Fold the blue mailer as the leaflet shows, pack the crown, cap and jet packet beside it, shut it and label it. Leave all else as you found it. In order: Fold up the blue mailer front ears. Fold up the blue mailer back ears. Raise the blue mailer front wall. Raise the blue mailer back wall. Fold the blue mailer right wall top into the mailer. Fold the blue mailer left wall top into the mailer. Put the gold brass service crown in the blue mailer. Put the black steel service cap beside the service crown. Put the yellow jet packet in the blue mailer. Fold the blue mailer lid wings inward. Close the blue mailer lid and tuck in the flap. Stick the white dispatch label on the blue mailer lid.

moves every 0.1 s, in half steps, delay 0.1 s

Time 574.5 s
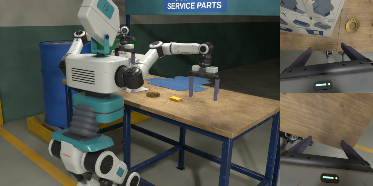C515 R587604620500600500582500443128e527544664 L475588743500600500582500443128e401534736

hold
R500496500 L500496500
R500484500e500484500 L500484500e500484500
R500468500e500468500 L500468500e500466500
R500456500e500456500 L500456500e500456500
R500448500e500452498 L500448500e502454498
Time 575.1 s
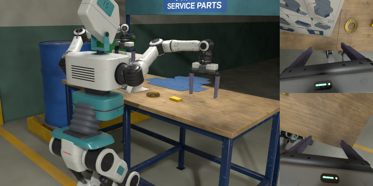C515 R587598620500600500582500443128e527538664 L475582743500600500582500443128e401528735

R500448500e500454498 L500450500e502456498
R500456500e500460500 L500456498e500460500
R500464500e500462500 L500462500e500460502
R500460500e500458500 L500460500e500458500
R500460500e500458500 L500460500e500458500
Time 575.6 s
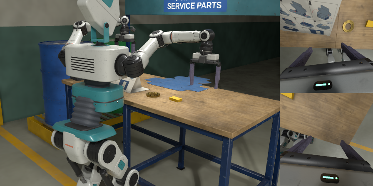C515 R587586620500600500582500443128e527526664 L475570743500600500582500443128e401516735

R500460500e500460500 L500460500e500460500
R500464500e500462500 L500464500e500462500
R500472500e500466502 L500472500e498466502
Re500480502 Le498478504
hold
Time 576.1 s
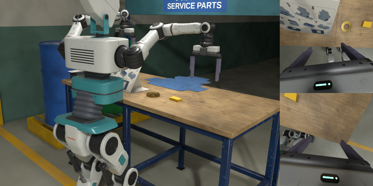C515 R587578620500600500582500443128e527517664 L475561743500600500582500443128e401507736

hold
hold
R500496500
L500498500
B496500497
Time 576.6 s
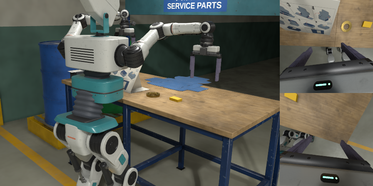C515 R587578620500600500582500443128e527517664 L475562743500600500582500443128e401507736

B487500491
B477500484
B468501477
B459501471
R500500498 B452502465
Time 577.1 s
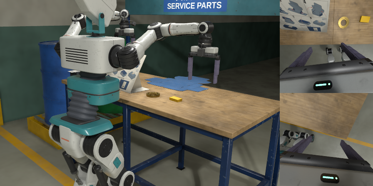C515 R579578599500600500578500438128e521517647 L475562729500600500578500438128e401507727

L500498496 B445502460
R498498496 B440502456
B436502454
L500498500 B433503452
B432504451
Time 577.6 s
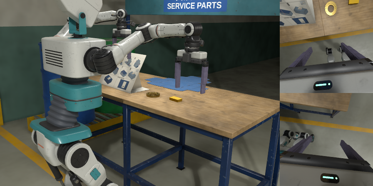C515 R551578550500600500567500425128e503517607 L471562696500600500567500425128e398507706

B432504450
B434503452
B437502454
B441502457
B446502461
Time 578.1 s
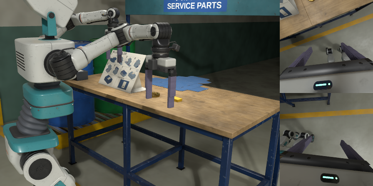C515 R513577503500600500552500415128e476517568 L461561661500600500552500415128e390507684

B453502466
B461501472
B470501478
R502502502 B479500484
R504502504 L500502504 B488500491
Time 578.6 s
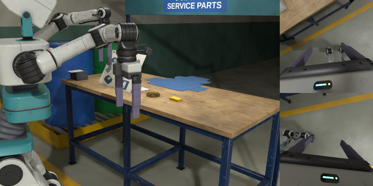C515 R489577481500600500543500410128e458517549 L452561643500600500544500410128e384507673

B498500497
R502500502 B507500499
B515500497
B523500494
B532500491
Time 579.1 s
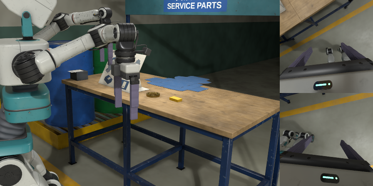C515 R492577481500600500542500409128e463517550 L457561644500600500542500409128e390507675

B539499490
B545499488
B551499487
B557500485
B562499484
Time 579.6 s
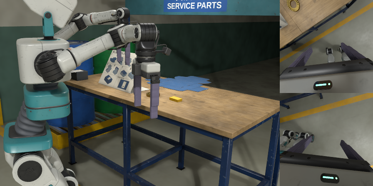C515 R512577486500600500538500407128e486517556 L485561650500600500538500407128e419507684

B566499483
B568499483
B570499482
L500500500 B570499482
B570499482
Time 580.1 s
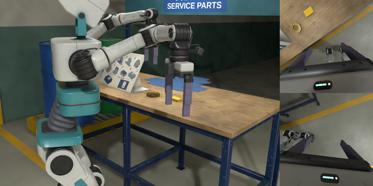C515 R541577491500600500532500405128e519517562 L525561657500600500532500405128e462507695

B569499482
B567499483
B564499484
B559499485
B554499486
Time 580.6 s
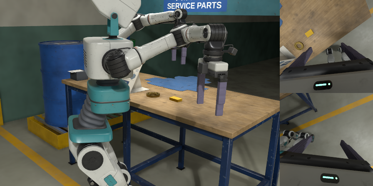C515 R570578494500600500526500403128e552517566 L564562660500600500526500403128e503507702

B548499487
B542500489
B535500491
B527500493
B519500495
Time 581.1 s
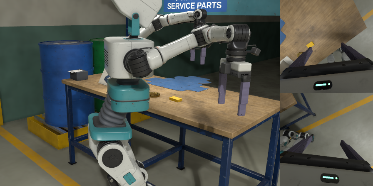C515 R587578495500600500522500402128e572517568 L587562661500600500522500402128e528507706

B511500497
hold
hold
hold
hold
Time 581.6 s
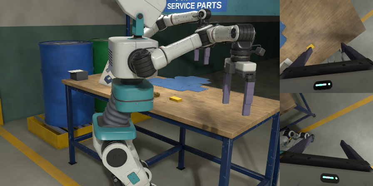C515 R588577494500600500521500402128e574517568 L590561661500600500521500402128e531507706

hold
hold
L500500496498498500500
L499502490494494500500
L499506484490490501500
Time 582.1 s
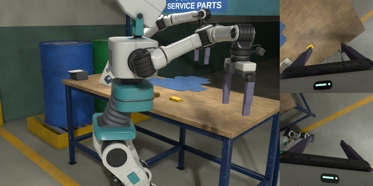C515 R588578494500600500521500402128e574517568 L590562660500600498523498403128e531508706

L499506476486488501500
L496506468482482501500e494504508
L496506460476476503500e493504510
L498502454472472505500e493510514
L497500448468468508500e495512516
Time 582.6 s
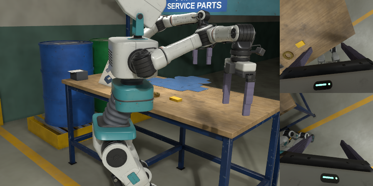C515 R588577495500600500521500402128e574517568 L589563651500598479541481411128e530509709

L497496442464462510500e491514520
L497488438461458514500e489516521
L497480434457454520500e487518523
L501472434453450526500e487520525
L505460436450446531500e485522527
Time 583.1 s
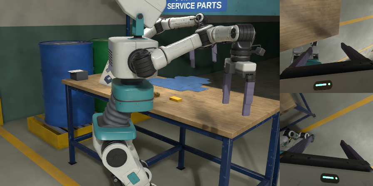C515 R588577494500600500521500402128e575517568 L589559634501583445577464447128e528513714

L507450440446442537500e483524527
L513440447442440545500e481524527
L522432457441438553500
L528426468437438561500
L537422484433440568500
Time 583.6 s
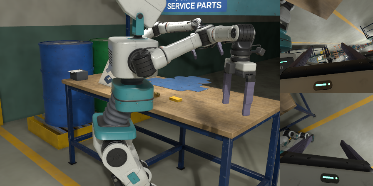C515 R588578494500600500521500402128e575517568 L594542620514547413599496513128e523520721

L546422504430442574500
L555426521428442580500
L562436541424444586500
L567448561420448588500
L570462574417450590500
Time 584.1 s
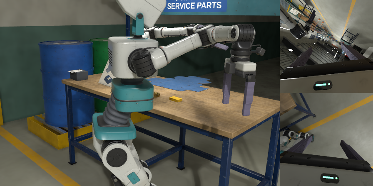C515 R588578494500600500521500402128e575517568 L609524628544505411552580530128e515527728

L570470580415452589500
L564476575414456585500
L555478563414460581500
L547490554414464579500
L539506550414464577500e500502500
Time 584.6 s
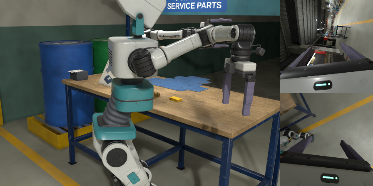C515 R588578494500600500521500402128e575517568 L625518647579493439477588459128e511530731

L529526551416464574500
L514540547420464572500e498496500
L502560544422462570500e498496500
L490572541427460568500e500500500
L478588545435458565500e498500500
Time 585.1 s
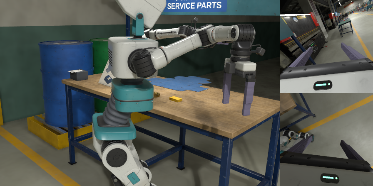C515 R588578494500600500521500402128e574517568 L628531659593517468466510407128e511530731

L471604562449454563500
L462618584469452560500
L453624597485454557500
L441620597493458554500
L430610588495462550500
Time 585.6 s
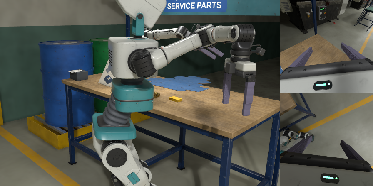C515 R588578495500600500521500402128e574517568 L616562681580560496514476404128e507532733

L422598576497466548500
L417584566498468546500
L417572556500472542500
L420560546500476538500
L426548536500480534500
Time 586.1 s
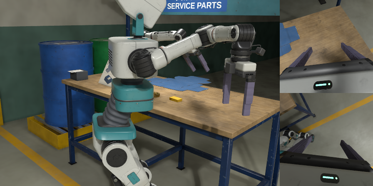C515 R588578494500600500521500402128e574517568 L594584698548587513548486413128e503534735

L431536530502484530500
L441528525501486526500
L451522519501488520500e498512502
L463516512501492516500
L474510509501494512500
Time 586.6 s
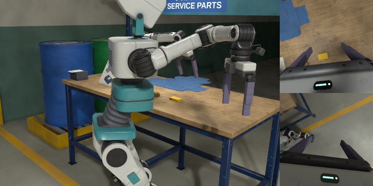C515 R588577495500600500521500402128e575517568 L579591704527595518560499420128e501536736

L486506505
L494502502
hold
hold
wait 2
R498500496
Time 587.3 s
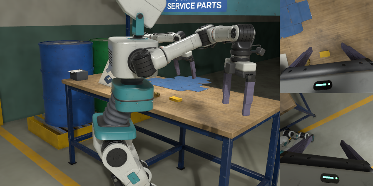C515 R588578494500600500521500402128e575517568 L577592705524595519561500421128e501536736

R498498492496498502500
R495496486494498502500e504512500
R493494482492496504500e506516500
R491494478490496505500e508518498
R489490473488494507500e510522497
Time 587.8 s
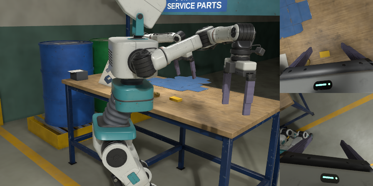C515 R587576491498600495524496403128e576520568 L577592705524595519561500421128e501536736

R486488469486492509500e510524495
R484486465484492509500e510530497
R484480463483490511500e512536495
R484476461479488513500e512540495
R484472459477486515500e512544495
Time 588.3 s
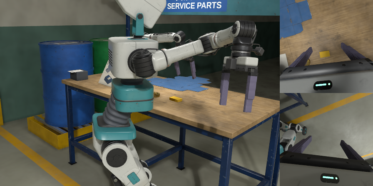C515 R583572482490598480532485407128e579529566 L577592705524595519561500421128e501536736

R482466459477486519500e512548493
R484460461475484521500e510550493
R486456463473482523500e508558496 L500502498500500502500
R488450467471482528500e507562490 L500500500
R493446472470480532500e504566492
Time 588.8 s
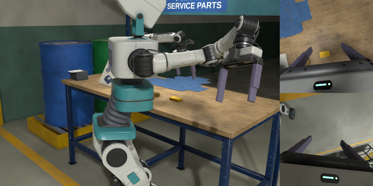C515 R579561471477587456550472418128e581543564 L577592704523595519561501421128e501536735

R497440478470478536500e501566490
R503436488470478538500e497570490
R510434497468478542500e493578488
R520434507468476548500e489580487
R529436519467476552500e485582483
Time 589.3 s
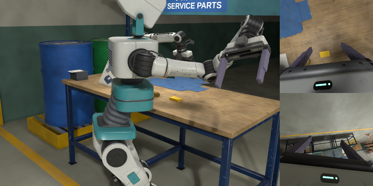C515 R580544468463558428576474440128e580562561 L577592705523595519561501421128e501536736

R538440534467476556500e479582483
R549448548467476560500e473582483
R557460561465478562500e467584480
R564472577465480564500e461584478
R569488591463480568500e455582476
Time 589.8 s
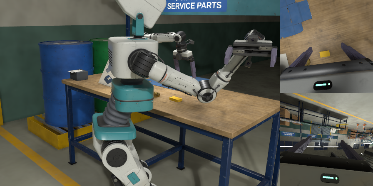C515 R593531481463510408593507463128e572585556 L577592705523595519561501421128e501536736

R572506604462482572500e447582475
R572528616460484574500e441578473
R570540620457482566500e438570467
R566522613448472535500e449552449
R565486599440450495500e470530419
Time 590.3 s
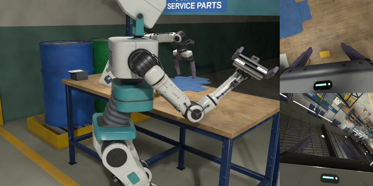C515 R612536511490457410580550467128e557604547 L577592705523595519561501421128e501536736

R559464591435434479500e480512395
R540460584429444490500e476504383
R518468581422468504500
R506484586415484512500
R508506606409488519500
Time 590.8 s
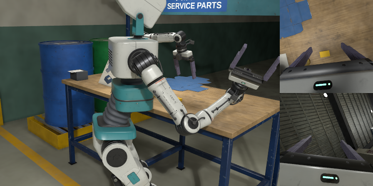C515 R623529535520412458592531479128e549606517 L577592705523595519561501421128e501536736

R517522637401496525500
R531536663397508523500
R537552666399512519500e507446436
R536568656409508519500e518446453
R530574647421498520500e524450469
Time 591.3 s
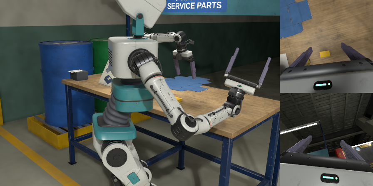C515 R630539575541418540585519451128e546594497 L577592705523595519561501421128e501536736

R523582635429492524500e529454482
R514592619431492524500e529454486
R507604598433494522500e527454487
R502612572433498522500e525454487
R499618548433500520500
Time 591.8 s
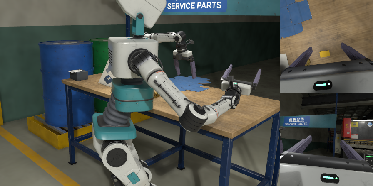C515 R634566606551469580585503447128e553583494 L577592705523595519561501421128e501536736

R495622524433500518500
R496622502435502517500
R503614480441506521500
R516596467452510531500e526452499
R532574458464518540500e532452508
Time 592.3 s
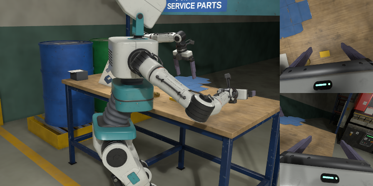C515 R634598608554527580584489447128e558573492 L577592705523595519561501421128e501536736

R538556454472524546500e535452514
R529544450476528545500e533454516
R521532445476528543500e529456517
R513524443476528539500e525456515
R505516442478526537500e523456515
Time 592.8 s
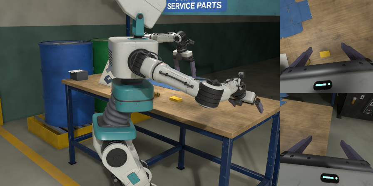C515 R642611594550566556571506430128e566560495 L577592705523595519561501421128e501536736

R497508442480526533500e519458513
R493500442480526531500e515460511
R489496442481524529500e513462511
R487492445481522527500e511458509
R485486449483522523500e508460508
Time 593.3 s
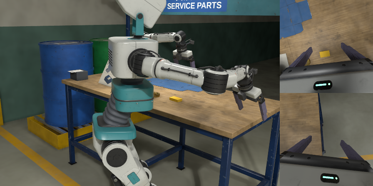C515 R640612579538587531549510414128e570549498 L577592705523595519561501421128e501536736

R484482453485520521500e508468508
R482480455485520519500e504472508
R482480459487518517500e504470508
R482482465489516515500e502472506
R484480469491512513500e502476506
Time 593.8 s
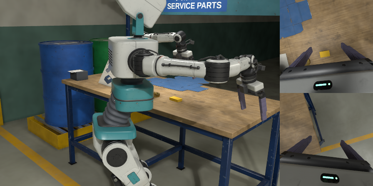C515 R636607566526596513531505405128e570541499 L577592705523595519561501421128e501536736

R485482473491510511500e502480506
R487484479492510508500
R489488483494508508500
R493490486496506506500
R496494492
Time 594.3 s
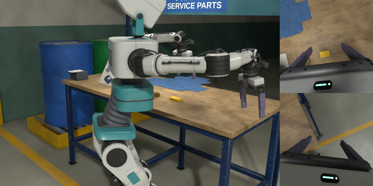C515 R632602560518598505522501402128e571537500 L577592705523595519561501421128e501536736

hold
R500500500498500500500
R500500500
hold
hold
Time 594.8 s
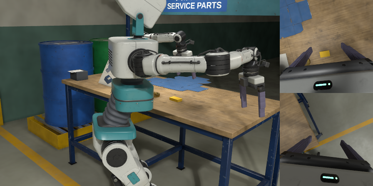C515 R632602559517598503521500402128e571537500 L577592705523595519561501421128e501536736

L502512542500496500493
L504526586500492498486
L503532604500490498500
L501532602502490500478
L503530600502490500500
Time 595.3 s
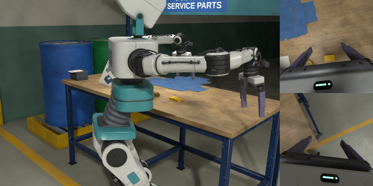C515 R632602560517598503521500402128e571537500 L578597722523595520565500424128e493540738

L505530602502490498471
L503530602502490498500e480506503
L503530602502490498480e490502501
L503530602502490500500e500502500
L505530600500490500493
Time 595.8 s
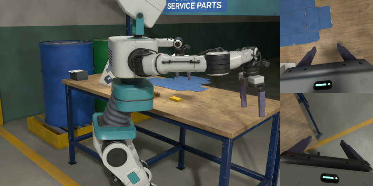C515 R632602559517598503521500402128e571537500 L579606750521595523572500431092e490542738

L505528600502492498500
L505530600502492498493
L505530600502490498500
L505530600502490498492
L505528600502490498500
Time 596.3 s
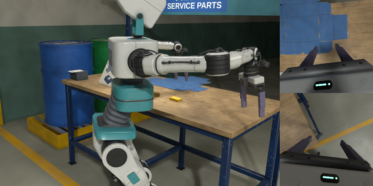C515 R632602559517598503521500402128e571537500 L580614777519595524578500437070e497545737

L505526594502490498500
L505518558
L505506518502498500500
hold
hold
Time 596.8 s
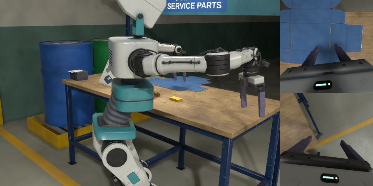C515 R632602559517598503521500402128e571537500 L581618793519595526581500442070e505547735

hold
hold
L502528500
L502554498e512512497
L502554498
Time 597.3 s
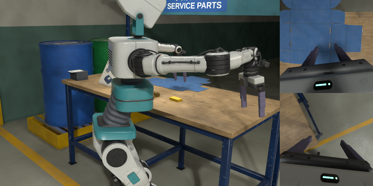C515 R632602559517598503521500402128e571537500 L581622793519595526581500442070e506549734

L502536500
L500526500
L500518500
L500510498
hold
